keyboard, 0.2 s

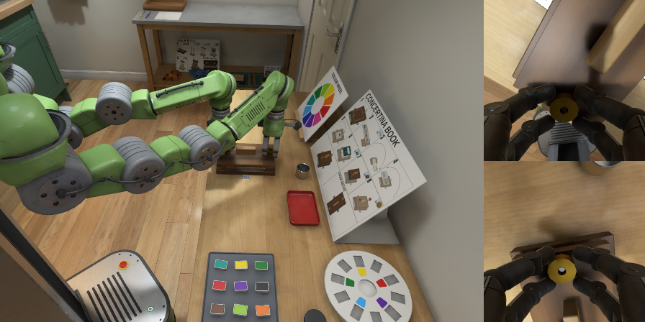R 120 679 790, 0 100 0, -17 0 -98, 18, tips 18 -17 147, 18 17 146, -18 17 146, -18 -17 147. L -54 680 794, -1 100 0, 51 0 -86, 18, tips 18 17 147, 18 -17 146, -18 -17 146, -18 17 146. Base. Camera 1539, 2 68 73, 100 -3 0

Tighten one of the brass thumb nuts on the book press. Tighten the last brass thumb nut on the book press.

L> x1
